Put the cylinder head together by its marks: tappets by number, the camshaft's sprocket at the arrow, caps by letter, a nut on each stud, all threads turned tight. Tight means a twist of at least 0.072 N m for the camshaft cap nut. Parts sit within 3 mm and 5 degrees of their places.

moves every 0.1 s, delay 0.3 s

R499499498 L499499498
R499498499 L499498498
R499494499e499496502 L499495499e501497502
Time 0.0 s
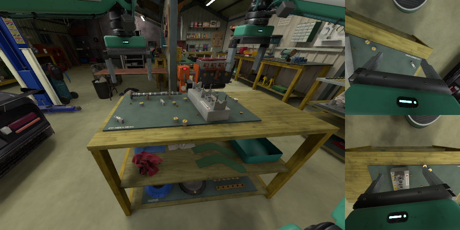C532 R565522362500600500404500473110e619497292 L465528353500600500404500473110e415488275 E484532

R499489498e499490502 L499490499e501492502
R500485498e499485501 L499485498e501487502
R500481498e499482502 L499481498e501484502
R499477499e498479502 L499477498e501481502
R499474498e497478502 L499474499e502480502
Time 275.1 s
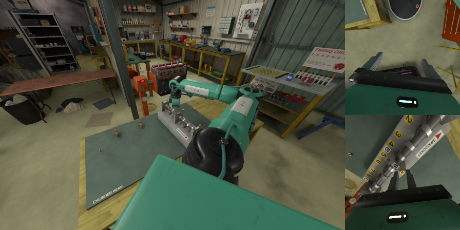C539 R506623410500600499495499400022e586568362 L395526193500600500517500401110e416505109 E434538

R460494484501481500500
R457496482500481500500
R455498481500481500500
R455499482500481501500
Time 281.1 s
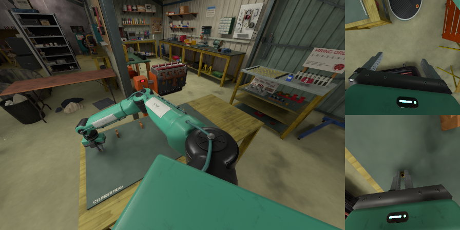C539 R384664361500600500596500527011e470573369 L396527193500600500517500401110e417505109 E434538

R517456514500489500500
R524457520500485500500
R530460526500482500500e530480516
R533465528500481499500e533482514
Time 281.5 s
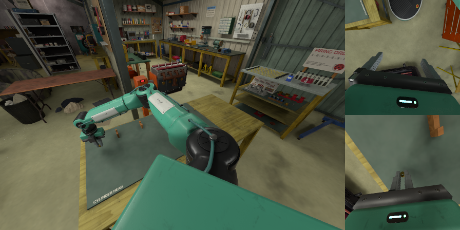C539 R386652363500600501594500533011e474568372 L396527193501600500517500401110e417505109 E434538

R536469531500481499500e535485513
R537472532500482499500
R538474533500483500500
R539476534500483500500
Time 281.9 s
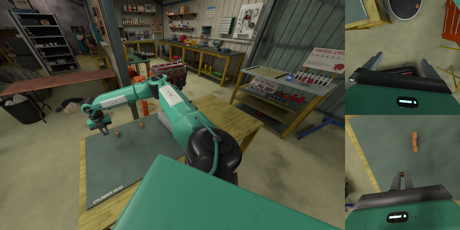C539 R398636374500600501582500557011e487559379 L396527193500600500517500401110e417505109 E434538

R541480535500483500500
R541481535500483500500
R541483534500483499500
R540484534500483499500e531497502
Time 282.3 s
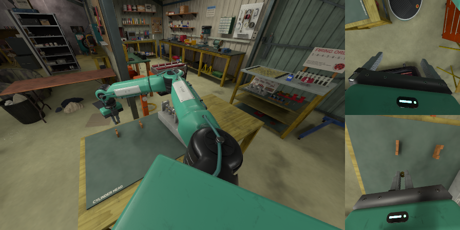C539 R414625388500600501566500575011e504555384 L396526193500600500517500401110e417504109 E434538

R541485535500483499500e531498501
R541487535500483500500e530500500
R543489536500482500500e529502499
R542489536500482500500e526502498
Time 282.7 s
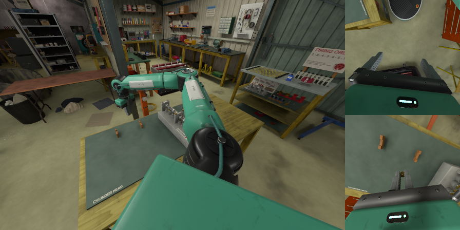C539 R429620401500600500548500588011e520555385 L395526193500600500517500401110e417505109 E434538

R542490536500483500500e525502497
R541492535501483500500
R541494535501482500500
R542495536501482499500
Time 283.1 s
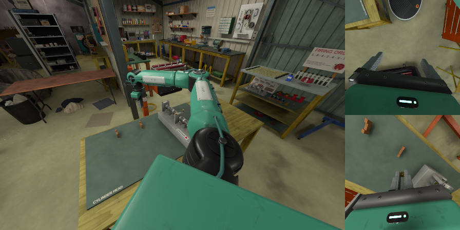C539 R448615419500600500521500598011e534555385 L395527193500600500517500401110e416505109 E434538

R542497535500481499500
R540500533500481500500
R535504529500483500500
R530508525501486500500
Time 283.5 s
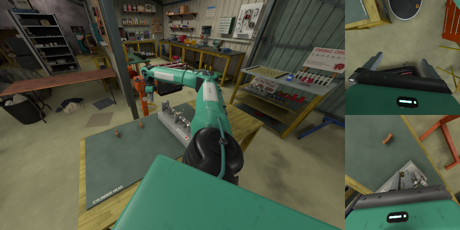C539 R465613434500600500496500600011e543557383 L395526193500600500517500401110e416505109 E434538

R520513516501491500500
R512516509501495500500
R504513503
R501509500
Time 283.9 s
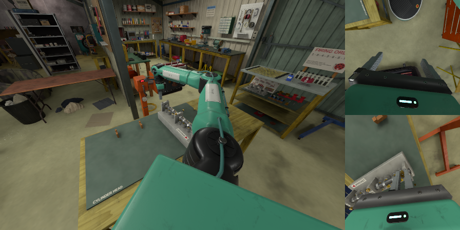C539 R479616446500600500473500596011e547558382 L395526193500600500517500401110e416505109 E434538

R500505499
R501502498
hold
hold
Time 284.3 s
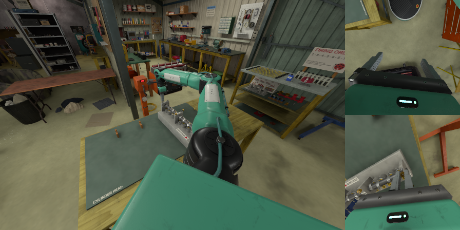C539 R481622448500600500471500596011e547559382 L395527193500600500517500401110e416505109 E434538

hold
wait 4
R500498498
hold
R500498498
